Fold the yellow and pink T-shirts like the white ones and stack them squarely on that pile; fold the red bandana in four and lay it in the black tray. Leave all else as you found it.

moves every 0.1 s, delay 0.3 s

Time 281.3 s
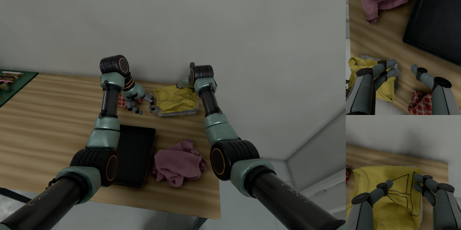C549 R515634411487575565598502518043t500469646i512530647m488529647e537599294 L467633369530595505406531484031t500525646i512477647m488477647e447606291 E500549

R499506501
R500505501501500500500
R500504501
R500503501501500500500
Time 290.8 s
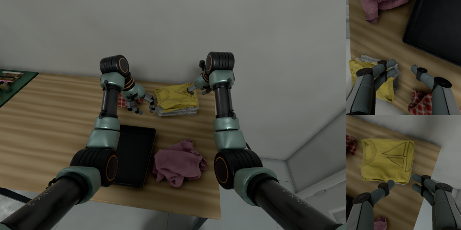C549 R526623389486588545595499532037t500472645i512526646m488526646e540605291 L467633369530595505406531484031t500525646i512477647m488477647e447606291 E500549

R527495488502486490500
R526496488502487490500
R517498492502492493500
hold
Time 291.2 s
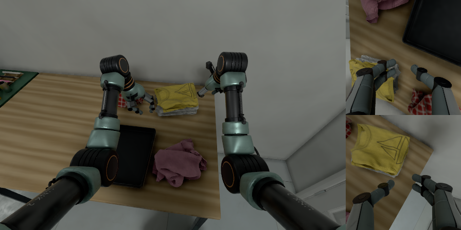C549 R537621385489588545587486548037t500472645i512526646m488526646e545609289 L467633369530595505406531484031t500525646i512477647m488477647e447606291 E500549

hold
hold
hold
hold
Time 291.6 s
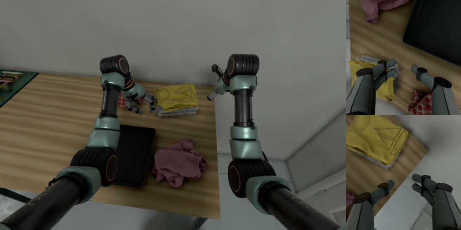C549 R544620382492588547578476558037t500472645i512526646m488526646e550611287 L467633369530595505406531484031t500525646i512477647m488477647e446606291 E500549

hold
R499499499
hold
hold
hold
